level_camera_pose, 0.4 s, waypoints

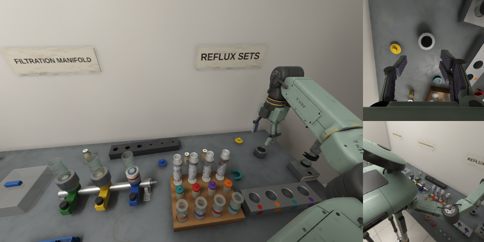R 346 381 464, 0 100 0, 35 0 -94, 72. Base. Camera 1354, 0 55 83, 100 0 0
R586595366500600500535500406072 B500500500

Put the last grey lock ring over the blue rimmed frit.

R592609366501600500561499421072
